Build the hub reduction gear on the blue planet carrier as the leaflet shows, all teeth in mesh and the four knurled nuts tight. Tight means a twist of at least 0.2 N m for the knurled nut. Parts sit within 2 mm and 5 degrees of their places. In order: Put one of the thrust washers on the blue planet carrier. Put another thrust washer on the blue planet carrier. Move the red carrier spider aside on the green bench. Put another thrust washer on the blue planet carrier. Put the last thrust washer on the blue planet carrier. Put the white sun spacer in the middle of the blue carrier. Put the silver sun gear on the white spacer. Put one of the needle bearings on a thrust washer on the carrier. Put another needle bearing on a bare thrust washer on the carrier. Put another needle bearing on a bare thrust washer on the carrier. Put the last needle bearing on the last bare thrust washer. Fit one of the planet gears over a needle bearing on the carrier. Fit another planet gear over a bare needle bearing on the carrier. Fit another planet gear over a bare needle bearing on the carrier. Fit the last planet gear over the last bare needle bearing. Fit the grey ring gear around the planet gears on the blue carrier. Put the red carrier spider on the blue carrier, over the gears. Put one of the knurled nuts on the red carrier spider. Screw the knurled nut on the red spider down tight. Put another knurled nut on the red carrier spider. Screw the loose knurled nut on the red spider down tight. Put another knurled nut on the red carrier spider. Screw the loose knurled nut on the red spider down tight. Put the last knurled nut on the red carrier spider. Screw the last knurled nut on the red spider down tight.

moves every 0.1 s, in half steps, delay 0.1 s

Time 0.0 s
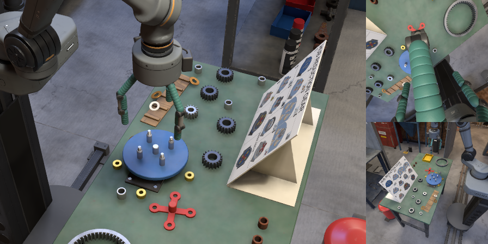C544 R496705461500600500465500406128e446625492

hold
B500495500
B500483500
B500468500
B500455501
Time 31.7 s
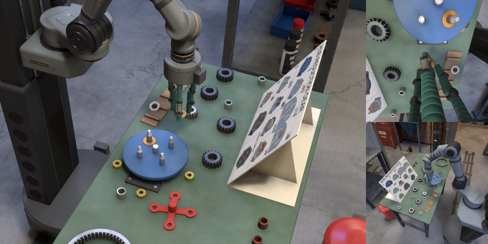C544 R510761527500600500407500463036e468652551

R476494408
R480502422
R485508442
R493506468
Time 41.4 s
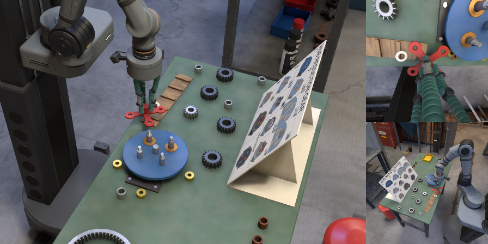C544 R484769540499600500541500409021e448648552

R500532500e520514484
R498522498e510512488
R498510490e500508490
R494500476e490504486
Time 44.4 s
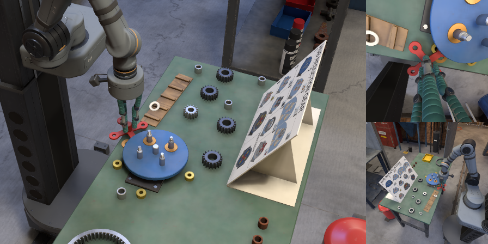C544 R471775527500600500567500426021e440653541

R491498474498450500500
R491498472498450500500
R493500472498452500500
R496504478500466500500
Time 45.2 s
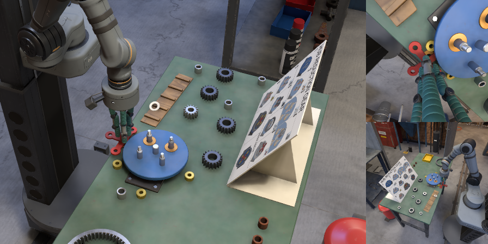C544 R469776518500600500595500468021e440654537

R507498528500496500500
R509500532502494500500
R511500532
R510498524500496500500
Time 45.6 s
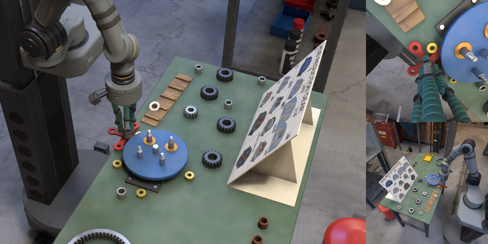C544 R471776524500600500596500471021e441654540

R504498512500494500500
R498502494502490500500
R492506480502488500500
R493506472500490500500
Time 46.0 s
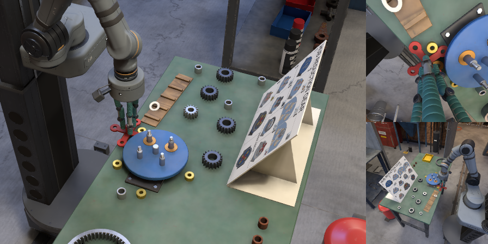C544 R472776527500600500597500476021e442654541

R493506474498492500500
R494502480
R496498486
R494498488500506500500
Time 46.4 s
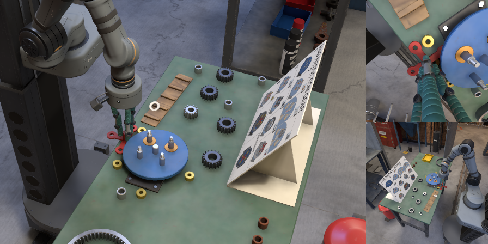C544 R470778521500600500598500482021e442655538

R494498490500514500500
R496498492500518500500
R496498492500520500500
R496498492500520500500
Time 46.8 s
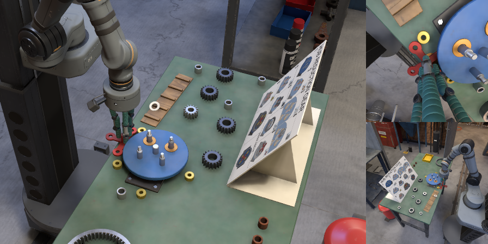C544 R470778519500600500596500473021e441655537

R496498490500518500500
R498498490500518500500
R498500490500516500500
R498500496498510500500
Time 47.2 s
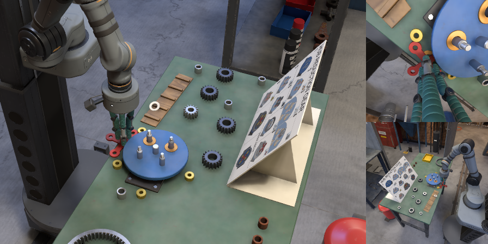C544 R469778517500600500592500460021e441655535

hold
R500498500500500500500
hold
hold
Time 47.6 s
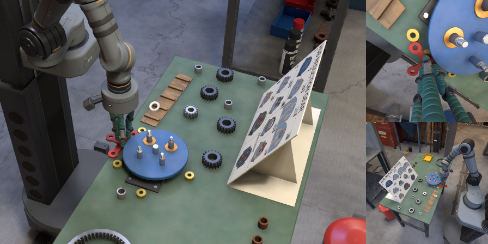C544 R469778516500600500590500456021e441655535

R500494504504488504500
R502490508510476508500
R510490516512476510500
R512492520512482512500
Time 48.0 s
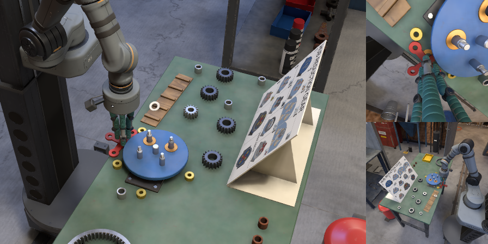C544 R469777518496600505594506466021e444656534

R508496514
R502502506
R496502494500508500500
R494500486500514500500
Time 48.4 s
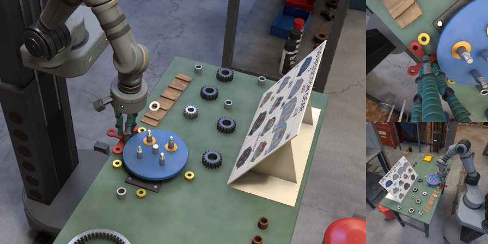C544 R471777520491599508595511472020e447657534

R492498482500518498500
R488498480498520496500
R486500480496518496500
R486502480496514496500
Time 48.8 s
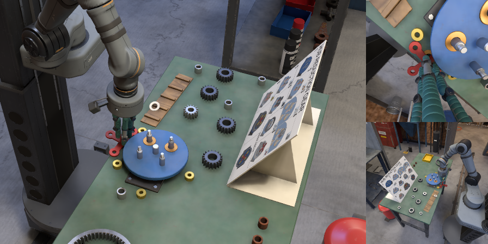C544 R468777516494599508591509458020e443657532

R492502488
R498498494498502498500
hold
R500498502
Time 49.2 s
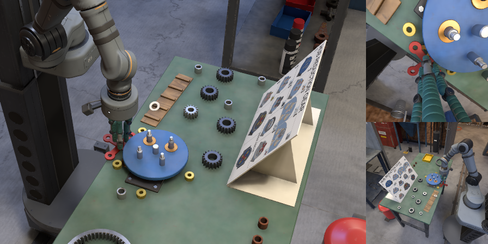C544 R467777513496600507589507454020e442657531

hold
R500500498
R492502490500506498500
R484502480498512496500
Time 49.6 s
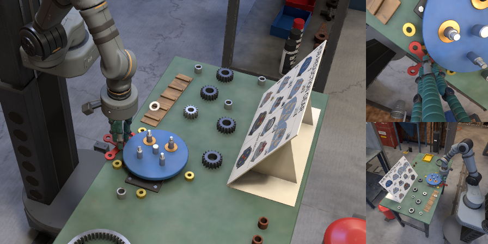C544 R467777514496600507589507454020e442657531

R481502474498510496500
R483500472
R487500468498500500500
R489500462496494498500
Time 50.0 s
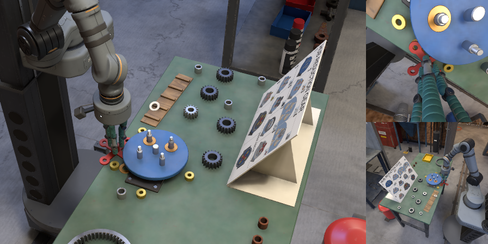C544 R464778508499600506586504449020e439657528

R489500460494488498500
R491502458492484500500
R493502460492490500500
R495500468494496500500
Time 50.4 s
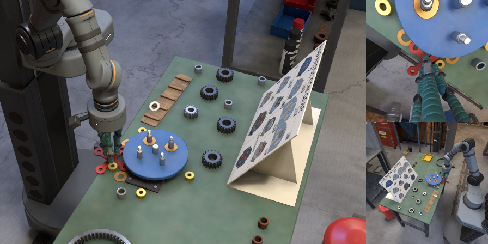C544 R461778500500600502590501456020e437659525

R496494482
R498488496
R500480502
R498478502
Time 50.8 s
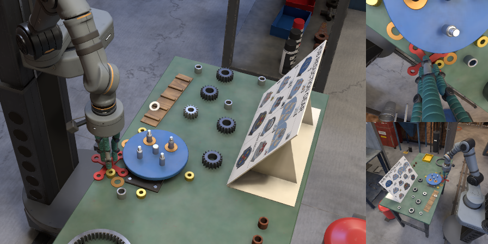C544 R461778495500600500590500457020e436659524

R488480496
R478484494
R478480496
R486474498
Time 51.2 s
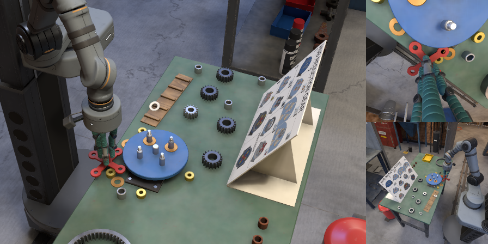C544 R458774495500600500590500457020e433657526

R494480500
R500492500500500500500
hold
hold
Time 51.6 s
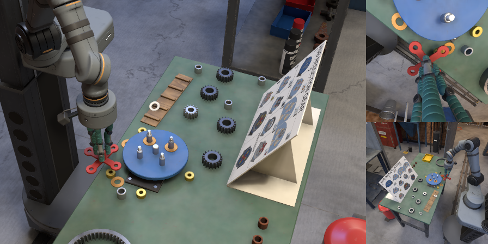C544 R456770495500600500590500457020e430655528

R500484488500516500500
R499472472500534500500
R499476452500548500500e492510482
R497488438500554500500e499518468
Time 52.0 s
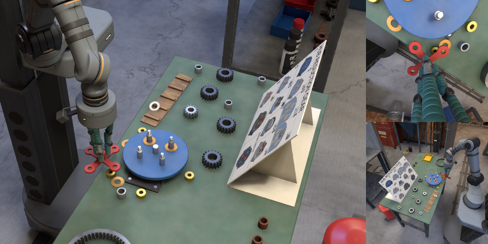C544 R456767492500600500584500446020e430655527

R495498430500556500500
R497504428498558498500
R499508430498558500500
R497510432498558500500
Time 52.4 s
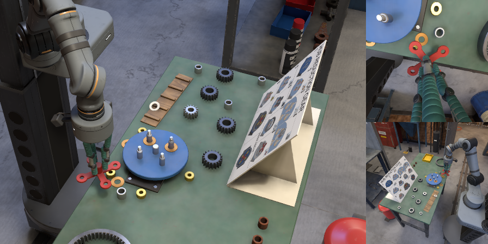C544 R456767477500600501555501416020e431660519

R497514434496556500500
R497520436496556500500
R499528448498550500500
R501536464498544500500
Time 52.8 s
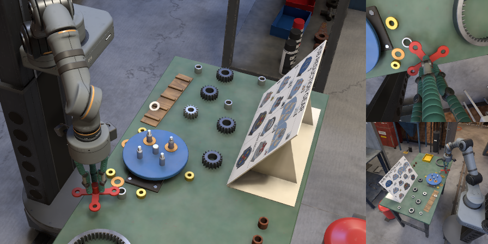C544 R455770463500600501515501401020e434667509

R500532482498526500500
R500522496
R502514502
R502510502
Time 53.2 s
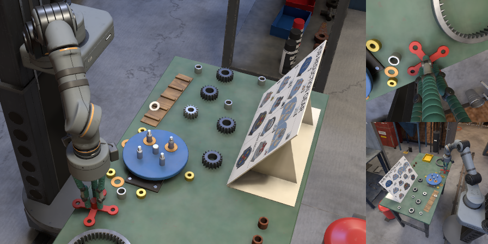C544 R455778458500600500494500400020e435672504

hold
hold
hold
hold
hold
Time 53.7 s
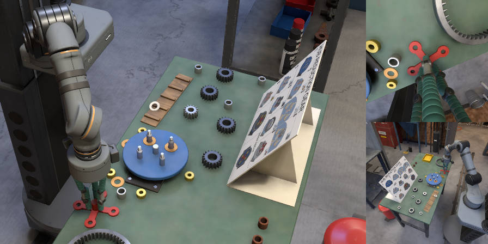C544 R456779458500600500494500400020e436673503

R498498502
hold
hold
hold
R500498500500500500514
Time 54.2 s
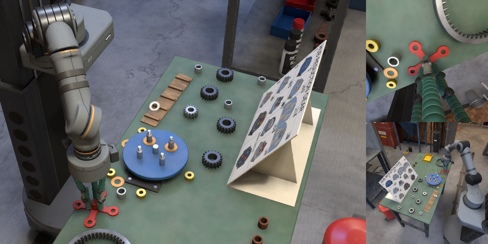C544 R455779458500600500494500400020e435672504

R500498500500500500508
hold
hold
R500490500
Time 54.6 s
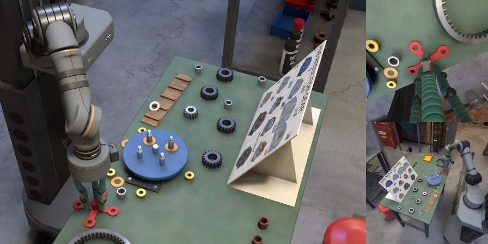C544 R455778458500600500494500400029e435672504

R500470500
R510460520500504500514
R527468555500508500500
R540480579500512500500
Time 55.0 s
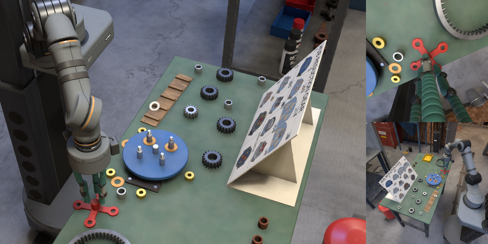C544 R457772461500600500492500400029e435669506

R544486585500514500500
R539490577502514500500
R531494561502512500500
R521496536
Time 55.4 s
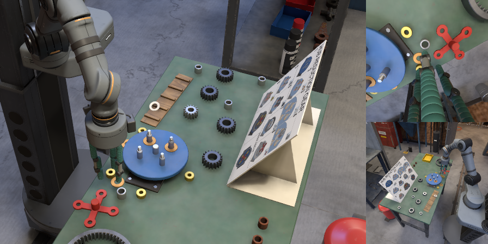C544 R465770478500600499482499402043e438661517

R510498514502502500500
hold
hold
R500500500
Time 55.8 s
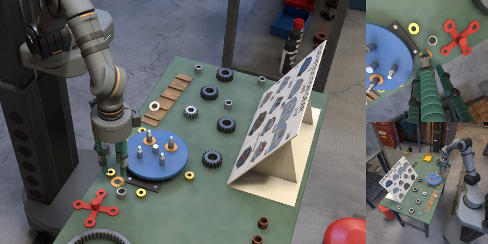C544 R467769481500600500480500402043e440660520

R500508500
R502524498
R502540496e508520482
R504552498e510528478
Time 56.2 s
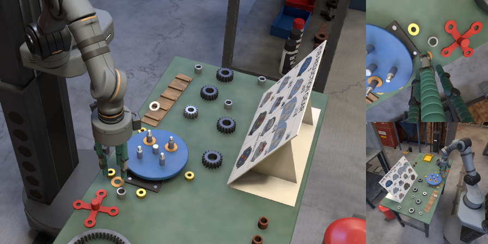C544 R468774481500600500480500402043e441662518

R502550498
R500540500500500500500
R498524502
R498510502
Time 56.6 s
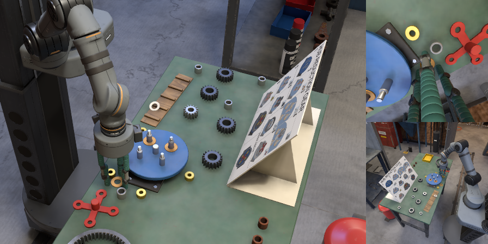C544 R468783481500600500480500402043e444666514

R500504500500500500489
hold
hold
R498504502
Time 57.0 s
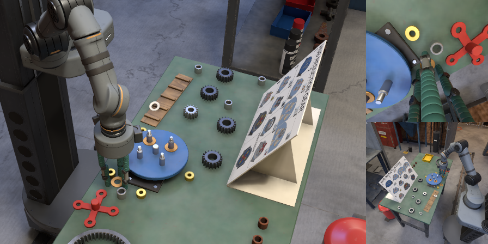C544 R468783481500600500480500402037e444666514

hold
hold
R500500502
R500486502
R502466504
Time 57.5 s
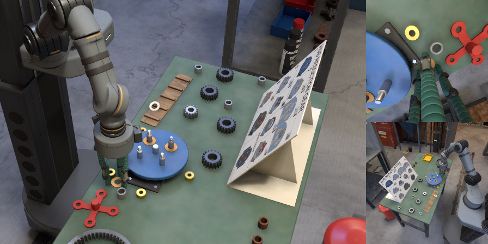C544 R468783481500600500480500402036e444666514

R506440506
R514422512
R527420527
R539430541500502502500
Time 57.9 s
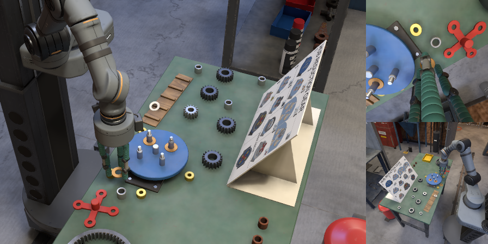C544 R470769483501600500480500402036e441659523

R549444551
R551460555
R539490543
R525516526
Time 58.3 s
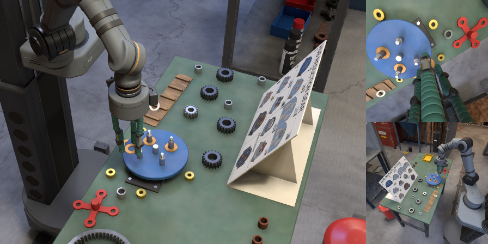C544 R479758493500600499479499402036e443655530

R514516512
R504506504
hold
hold
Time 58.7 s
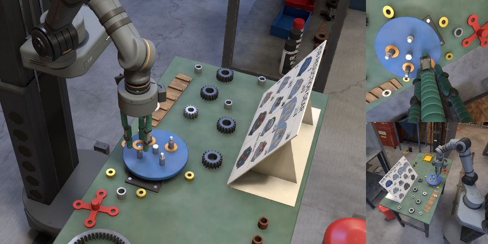C544 R482760496500600500479500402036e446655531

R500514498
R500530498
R500542498
R500542500
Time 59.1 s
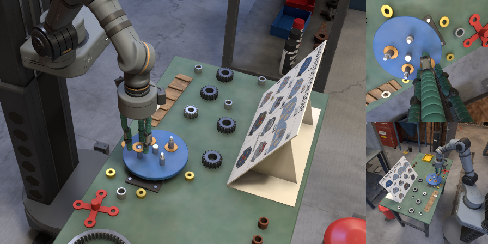C544 R482764496499600500479500402036e447656529

R500538500
R500528500
R500514500
hold
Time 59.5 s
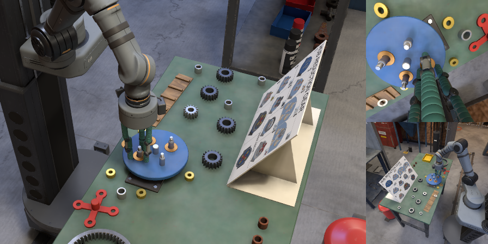C544 R482772496500600500479500402036e450659527

hold
hold
R498500500500500500514
R498500500500500500505
hold
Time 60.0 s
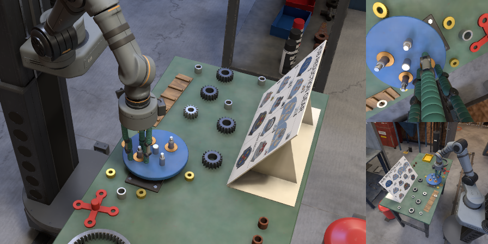C544 R482772496500600500479500402038e450659526

hold
R500490500
R500470500
R500448500500496500500
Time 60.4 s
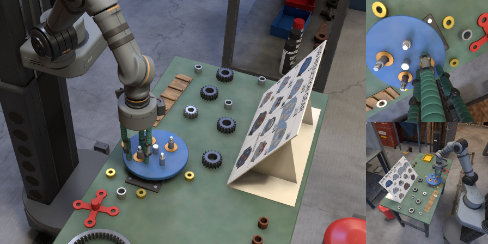C544 R482772496500600500479500402042e450659527

R500428504500490500500
R494432518500470500515
R481456538502444500500
R471492553502426500500
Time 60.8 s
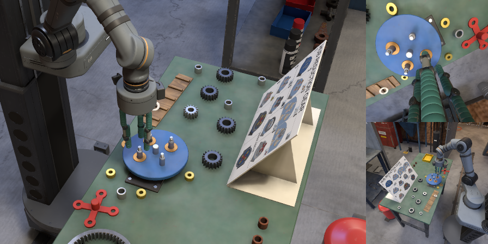C544 R481757499501600499495499400045e442653534

R467526561500422500500
R467544563500422502500
R465548565502422502500
R469542557502430500500
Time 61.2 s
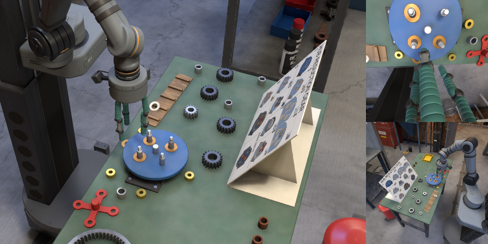C544 R475762510500600499545499411057e438651539

R473532545502444500500e486502508
R483520530500464500500
R492510512
R500502502502498500500
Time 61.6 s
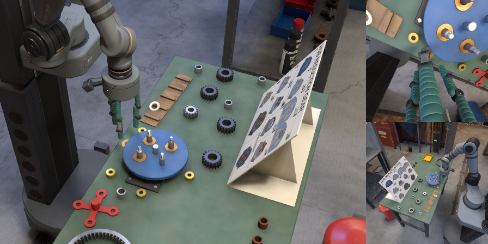C544 R469769520500600499578499438057e436651541

hold
hold
R498516498
R498534498
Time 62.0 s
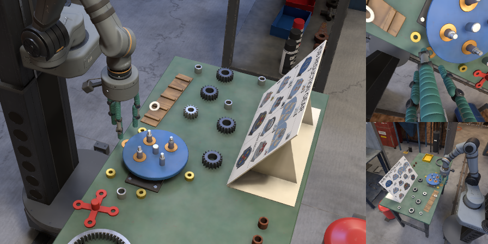C544 R469769520500600500579500438057e436651541

R498550498
R498554498
R498546500
R498530500
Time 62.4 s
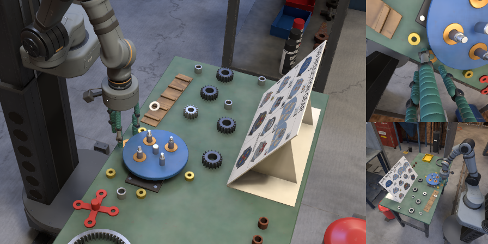C544 R468780520500600500579500438057e444656535

R498514500
R500504500
hold
hold
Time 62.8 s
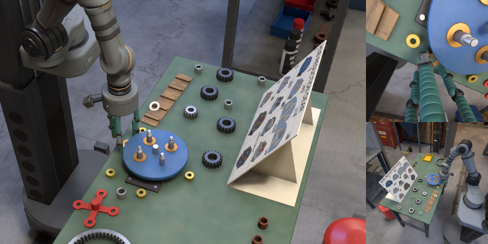C544 R468783520500600500579499438056e445657535

R500504500502500500475
hold
hold
hold
